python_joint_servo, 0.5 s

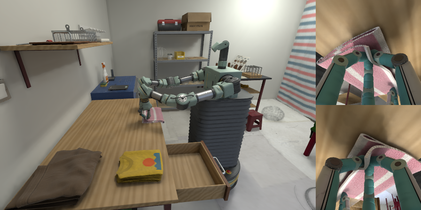R joints 75 3 -49 45 104 -129 -102, 640 -66 810, -5 12 -99, -100 -1 5, 0, tips 0 -10 142, 6 5 142, -4 5 142. L joints 74 10 -51 50 109 -130 -101, 638 110 811, -5 -13 -99, 100 0 -5, 0, tips 0 10 145, 4 -4 143, -6 -3 145. Torso joints 251. Base. Camera 648 1193 1379, -8 -92 -39, -100 10 -1
right.servo_j([1.300, 0.055, -0.853, 0.784, 1.807, -2.257, -1.775])
right.gripper.move(0.000)
right.move_thumb(0.000, -0.010, 0.142)
right.move_index(0.006, 0.005, 0.142)
right.move_middle(-0.004, 0.005, 0.142)
left.servo_j([1.290, 0.169, -0.890, 0.875, 1.897, -2.275, -1.759])
left.gripper.move(0.000)
left.move_thumb(0.000, 0.010, 0.145)
left.move_index(0.004, -0.004, 0.143)
left.move_middle(-0.006, -0.003, 0.145)
torso.move(0.251)
base.move(0.000, 0.000, 0.000)

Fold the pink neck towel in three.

right.servo_j([1.305, 0.049, -0.852, 0.768, 1.776, -2.231, -1.803])
right.gripper.move(0.011)
right.move_thumb(0.000, 0.006, 0.133)
right.move_index(-0.015, -0.009, 0.125)
right.move_middle(0.015, -0.009, 0.126)
left.servo_j([1.294, 0.161, -0.888, 0.857, 1.866, -2.257, -1.784])
left.move_thumb(0.000, 0.000, 0.141)
left.move_index(-0.004, 0.002, 0.138)
left.move_middle(0.005, 0.002, 0.137)
